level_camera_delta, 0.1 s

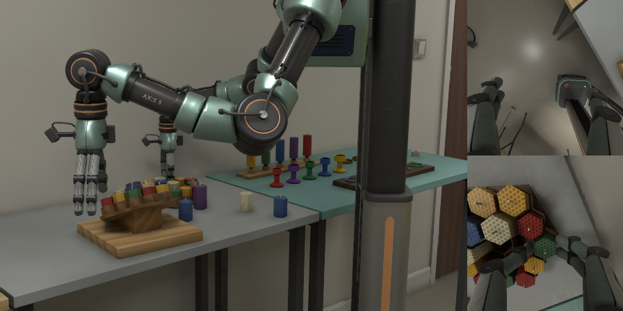R -203 557 2177, 0 100 0, -21 0 98, 32, tips 0 -25 145, 12 24 146, -12 24 146. L -256 360 1261, 0 100 0, 3 0 100, 126, tips 0 75 145, 12 -74 147, -12 -74 147. Base. Camera 608, 0 22 98, 100 -1 0

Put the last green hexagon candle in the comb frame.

R508480494500501500507t500496500i500504500m500504500 L500500500 B500500500
